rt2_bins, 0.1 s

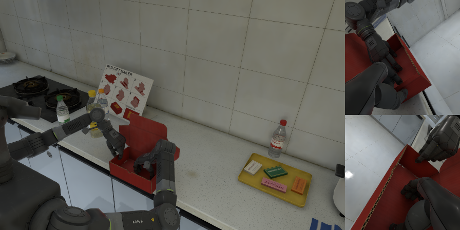R 552 -100 817, 2 1 -100, 7 100 1, 67, tips 15 6 124, 21 89 125, 4 87 125, -12 90 122, -28 92 108. L 543 56 864, 1 -1 -100, 2 100 -1, 0, tips 17 -48 121, 16 -65 123, 7 -45 62, -10 -43 56, -22 -42 51. Base. Camera -220 -642 1702, 76 40 -51, 49 -87 4

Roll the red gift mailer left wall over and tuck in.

0 128 128 128 128 128 128 116 128 128 128 128 128 128 128 128 128 128 128 128 128 128 128 129 128 126 124 128 128 255 128 130 130 127 125 130 128 128 128 128 128 128 128 128 128 128 128 128
